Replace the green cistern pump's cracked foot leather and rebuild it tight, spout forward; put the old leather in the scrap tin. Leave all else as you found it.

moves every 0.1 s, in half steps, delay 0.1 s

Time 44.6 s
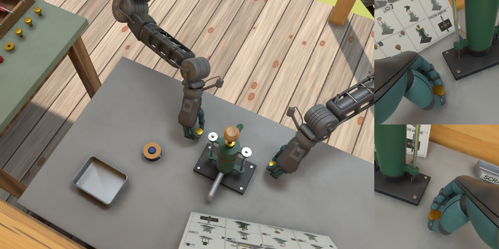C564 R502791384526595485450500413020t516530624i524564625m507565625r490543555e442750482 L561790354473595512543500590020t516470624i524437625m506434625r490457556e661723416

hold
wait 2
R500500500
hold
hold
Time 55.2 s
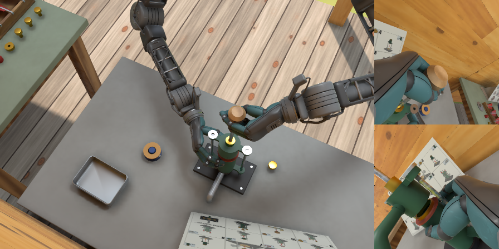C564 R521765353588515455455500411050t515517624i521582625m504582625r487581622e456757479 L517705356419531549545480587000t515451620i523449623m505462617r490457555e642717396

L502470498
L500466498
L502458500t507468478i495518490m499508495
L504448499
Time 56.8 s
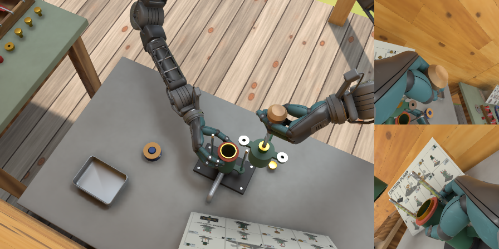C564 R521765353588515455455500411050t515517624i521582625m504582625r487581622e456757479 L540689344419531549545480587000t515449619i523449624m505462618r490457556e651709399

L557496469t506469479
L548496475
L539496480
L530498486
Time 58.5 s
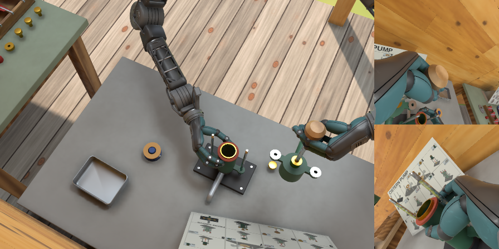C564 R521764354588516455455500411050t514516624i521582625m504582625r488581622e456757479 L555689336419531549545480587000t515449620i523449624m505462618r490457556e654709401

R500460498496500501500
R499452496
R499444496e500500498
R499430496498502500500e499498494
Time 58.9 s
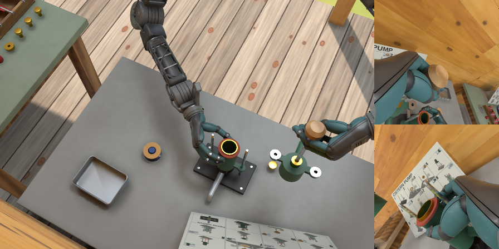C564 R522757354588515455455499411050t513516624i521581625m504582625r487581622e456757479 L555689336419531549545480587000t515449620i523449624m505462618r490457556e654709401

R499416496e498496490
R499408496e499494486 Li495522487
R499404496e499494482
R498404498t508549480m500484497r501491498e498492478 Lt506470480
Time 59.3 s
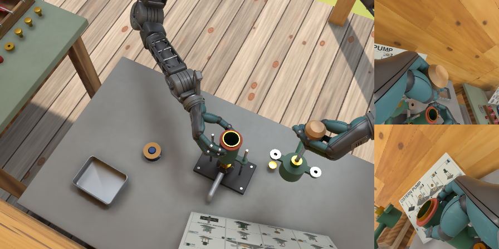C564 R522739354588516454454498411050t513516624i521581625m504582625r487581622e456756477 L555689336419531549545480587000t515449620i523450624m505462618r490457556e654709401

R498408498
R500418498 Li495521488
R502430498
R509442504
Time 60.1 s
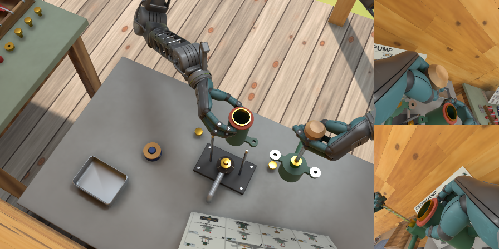C564 R530717359588516454454498411050t514516624i520581625m503581625r488580621e462756472 L555689336419531549545480587000t515449620i523450624m505462618r490457556e654709401

R588510557e528518521
R583524553e528518527
R574548547e536526542
R555574534e535528556
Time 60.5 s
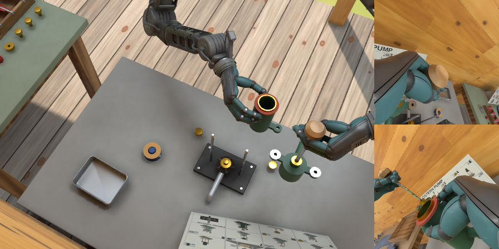C564 R547723371588516454454498411050t514516624i520581625m503581625r488580621e469761478 L555689336419531549545480587000t515449620i523450624m505462618r490457556e654709401

R535592522e527522558
R514602508e514516554
R502606500e509512547
R499606496e509508539
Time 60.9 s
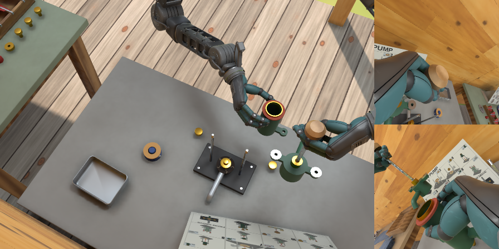C564 R552744374588515454454498411050t515516624i520581625m503581625r488580621e473765489 L555689336419531549545480587000t515449620i523450624m505462618r490457556e654709401

R499602496
R500594498
R500580498
R502562498 Lt505470480
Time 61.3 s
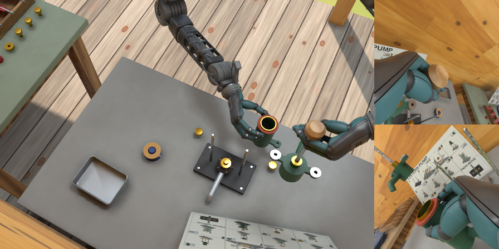C564 R552765374588515455454498411050t514516624i520581625m503581625r488580621e477766496 L555689336419531549545480587000t515449620i523450624m505462618r490457556e654709401

R499542496
R499528496
R499520496
R500516498
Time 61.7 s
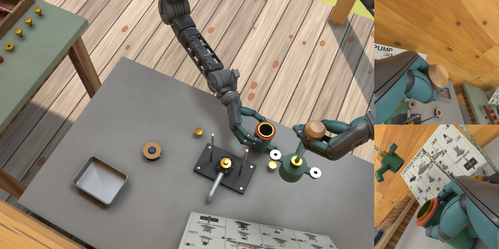C564 R551773374588515454454498411050t514516624i520581625m503581625r488580621e479766497 L555689336419531549545480587000t514449620i523450624m505462618r490457556e654709401

R500512498
R502506498
hold
R502504498
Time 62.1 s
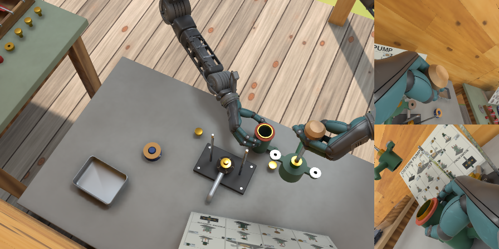C564 R551774374588515454454497411050t516516624i521582625m503581625r488579621e480766497 L555689336419531549545480587000t514449620i523450624m505462618r490457556e654709401

hold
hold
hold
R502496498500500500500
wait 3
R500496498
Lt505471480
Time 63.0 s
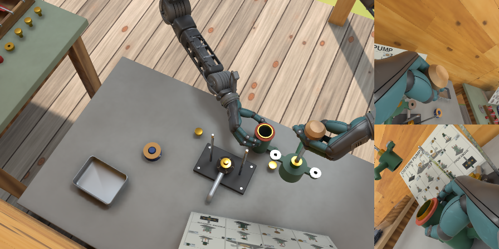C564 R551774374588515454454497411050t516516624i520581625m503581625r488579621e480766497 L555689336419531549545480587000t514449620i523450624m505462618r490457556e654709401

Lm498508495
Lt504472479m497508495
Li496520489
Rr499493499 Lm496508496
Lt505472479i497519489
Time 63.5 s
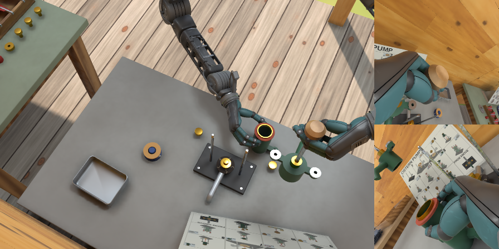C564 R551774374588515454454497411050t515516624i520581625m503581625r488579621e480766497 L555689336419531549545480587000t515450619i522450624m504463618r490457556e654709401

Lm496507497
R500500498t505545484i500473495m501486497 Lt505470479i497521488
Rt502522496i500488499m501494499r500497500 Lt505470480m497506496
Rt500499500i500501500m500501500r500501500 Lt505469480i498520490m498506496
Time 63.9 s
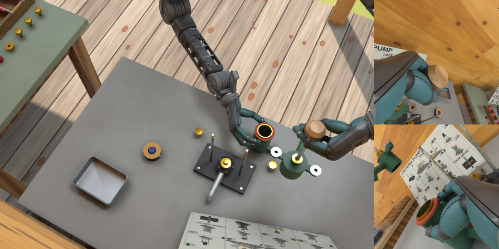C564 R551774374588515454454497411051t515516624i520582625m503581625r487579621e480766497 L555689336419531549545480587000t515451619i522450624m504464618r490457556e654709401

Rt500498500i500503500m500503500r500503500
Rt500496500i500505500m500505500r500505500
Rt501485499i500513500m500513500r500513500 Li496521489m499506495
Ri501511500m500510500r501509500 Lt505469480
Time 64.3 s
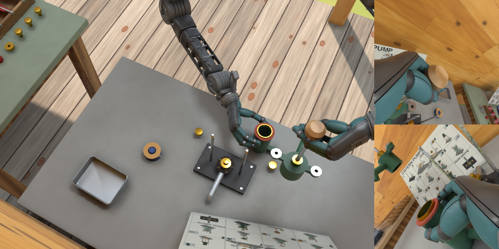C564 R551774374588515454454497411063t515510625i520588626m503587626r487586621e480766497 L555689336419531549545480587000t514451620i522449624m504464618r490457556e654709401

R500502498t500492500i501504500m501503500r501504500 Li496521488
Rt500501500i501496500m501497500 Lm499507495
Ri500495500 Li495521488
Rt500503500 Lt506469480i495520489
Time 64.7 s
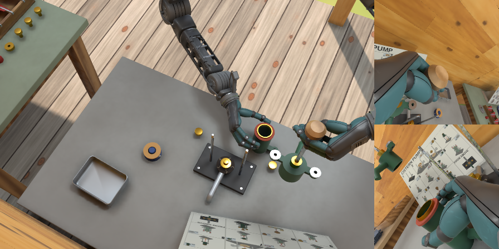C564 R551774374588515454454497411073t515503624i521590625m504590626r488590621e480766497 L555689336419531549545480587000t514450619i523451624m505463618r490457556e654709401

hold
hold
R494500501 Lm499508494
R485502507
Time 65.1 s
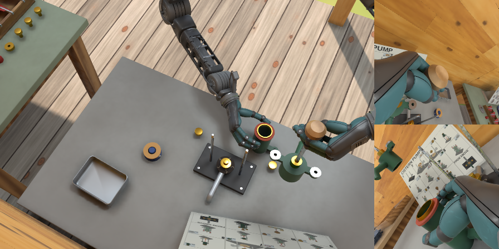C564 R551774374588515454454497411071t515504624i521590625m504590626r488590621e479766497 L555689336419531549545480587000t514449620i523451624m505463618r490457556e654709401

R465500517
R442492527t500498500i500502500m500502500r500503500
R438486528505500507500t500486500i500513500m500514500r500511500 Lt507470480
R447482520509500517500t500484499i500513500m500516500r500516500
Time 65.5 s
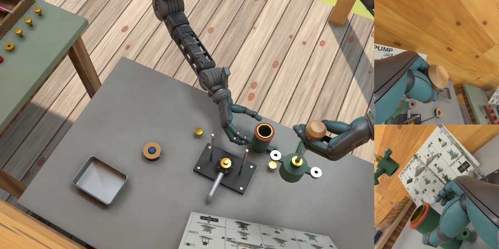C564 R541773379587517454454498411078t515500624i521594626m504593626r488593621e469765502 L555689336419531549545480587000t514449620i523451624m505463618r490457556e654709401

R463480511513500524500i500512498r500513500
R471480506516500530500r500507500
R474480505518500531500e437474467 Li494521488
R474480505518500531500e442474462
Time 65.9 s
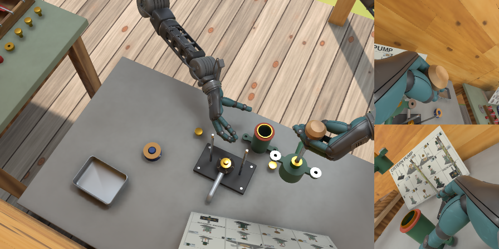C564 R534770381582539457454499411096t515488623i521602625m504606626r487607621e456761499 L555689336419531549545480587000t514449620i523451624m505463618r490457556e654709401

R474482503516500530500e452474462
R476482504516500530500 Lt507470479
R476482504516500530500
R478484504515500528500
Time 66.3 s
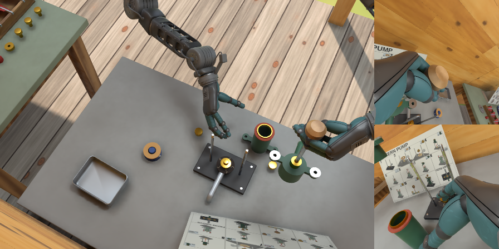C564 R528768383571560463454499411096t515488623i521602625m504606626r487607622e448756492 L555689336419531549545480587000t515449620i523452624m505463618r490457556e654709401

R484488501512500520500 Lt508470479
R490492500509500513500
R496496499503500507500 Li494520488
hold
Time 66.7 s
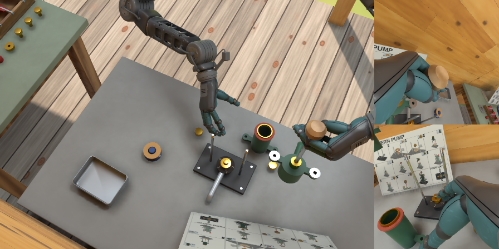C564 R525766383564570467454500411096t515488623i521602625m504606626r487607622e446754487 L555689336419531549545480587000t515449620i523452624m505463618r490457556e654709401

hold
hold
hold
hold
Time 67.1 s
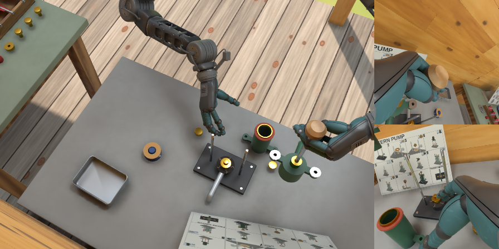C564 R525766383564570467454500411096t515488623i521602625m504606626r487607622e446754487 L555689336419531549545480587000t514449620i523452623m505463618r490457556e654709401

R502498498 Lt509469479
hold
hold
hold
hold
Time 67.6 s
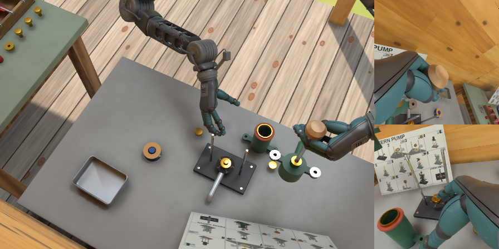C564 R525766383564570467454500411096t515488623i521602625m504606626r487607622e447754487 L555689336419531549545480587000t515448620i523452623m505463618r490457556e654709401

hold
hold
Ri501504499r500484501
Ri502504499m501501500r500457492
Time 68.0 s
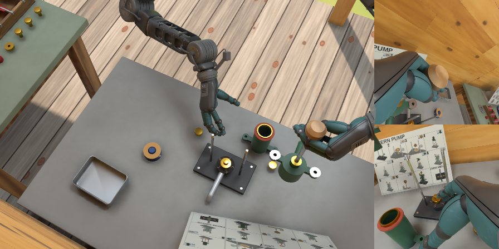C564 R525766383564570467454500411096t515488623i521603625m504606626r488604622e447754487 L555689336419531549545480587000t515448620i523452623m505463618r490457556e654709401

Ri503503499m502501500r502437465 Lt510469478
Rr503451447
Rr502477454
Lt509470478i495520489m498508495
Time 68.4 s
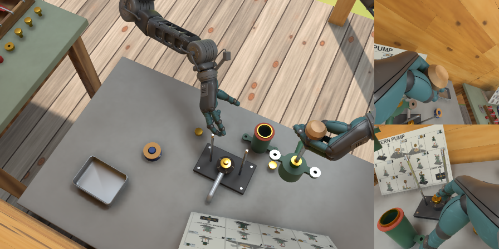C564 R525766383564570467454500411096t515488623i524604625m506607626r490540574e447754487 L555689336419531549545480587000t515448620i523452623m505463618r490457556e654709401

Rr500500492 Lt509470477
Rr500500498 Li496519489m497508495
Li496521488
Rt500503501i500497500m500496499 Lt509470478m498508494
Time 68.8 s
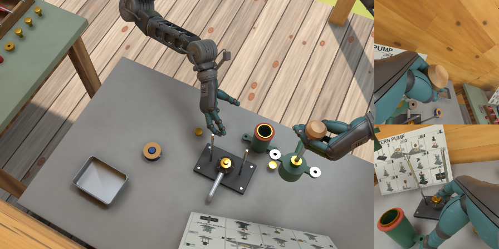C564 R525766383564570467454500411096t515488623i524604625m506607626r490540566e447754487 L555689336419531549545480587000t514449619i522451624m505463618r490457556e654709401

R501500496503500504500t500512501i500489500m500488499
R503500493503498507500m500489500 Lt510469478
R506500489507498515500t500513500i500493499m500487500
R509502484511498524500t500511500i500492499m500487500 Li496521488
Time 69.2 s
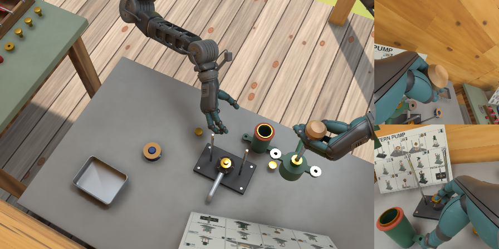C564 R526766382560574470455500411078t515500624i523592625m506594625r490540566e447754484 L555689336419531549545480587000t514449619i522451624m505464618r490457556e654709401

R512502477514496530500t500513500i500488500m500488500e518488432 Lt511468478m499507494
R514502475517496534500t500513500i500488500m500488500e522482425
R512504475517496535500t500504500i500499500m500499500 Li495521488
R514504477515496536500t501517498i500493499m500492498r500500498 Lt511469478
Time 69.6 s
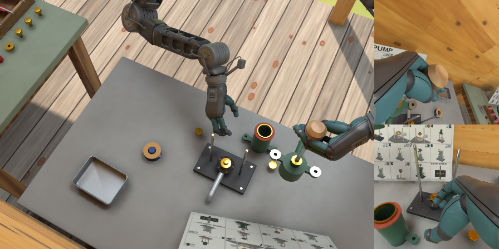C564 R528768378542589480458499409052t515514624i523581625m506580625r490540566e452751469 L555689336419531549545480587000t514448619i523451624m505463617r490456556e654709401

R514504477515496536500t500499500i500499500m500499500r501500500 Lm499508495
R514502477515496536500t501518497i499488499m500489498r500500498 Li494522487
R514504475517498534500t499496500i500499500m500500501r500500501
R514506477517498534500t499497501
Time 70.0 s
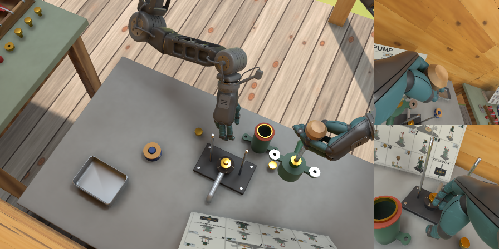C564 R529769374518598491460499408034t516525623i523574625m506574624r490540565e461746456 L555689336419531549545480587000t515448619i523452623m505463618r490456556e654709401

R512506477517496535500 Lt511469478
R510506476515496536500
R502510469511496528500e534468455
R496514460508498519500e524472465
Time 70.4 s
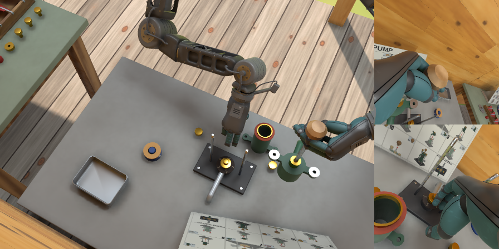C564 R530771369495600502463500407045t514517625i523577625m506577625r490540566e470740445 L555689336419531549545480587000t515448619i523452623m505463618r490456556e654709401

R484520450
R477522441
R476520448500500500500
R480514461 Lt512469478
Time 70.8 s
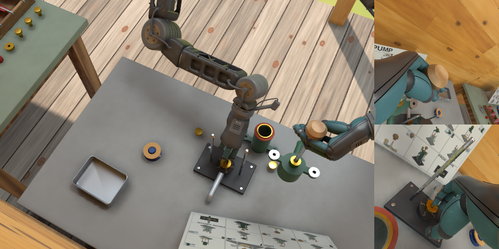C564 R526776359491599504463500407046t514517625i523577625m506577625r490540566e472737441 L555689336419531549545480587000t515448619i523452623m505463618r490457556e654709401

R490508480
hold
R500500498
hold
